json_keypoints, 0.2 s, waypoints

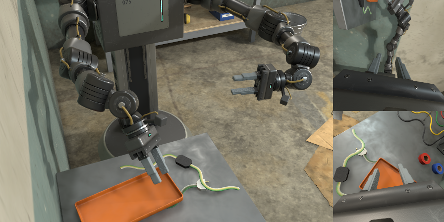R 841 -177 91, 61 23 -76, 71 -58 40, 52. L 631 154 153, -17 -98 2, -3 3 100, 40. Camera 1428 -352 809, -73 25 -64, 34 94 -2
{"right": {"points": [767.4, -205.2, 181.6, 815.0, -156.0, 76.7, 866.5, -198.0, 105.3]}, "left": {"points": [651.9, 272.6, 149.9, 630.2, 155.3, 182.7, 631.7, 153.6, 122.9]}}

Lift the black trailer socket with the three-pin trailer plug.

{"right": {"points": [728.7, -175.9, 171.2, 768.9, -116.7, 68.3, 818.3, -167.1, 84.0]}, "left": {"points": [652.0, 272.1, 149.9, 630.3, 154.8, 182.6, 631.9, 153.1, 122.8]}}
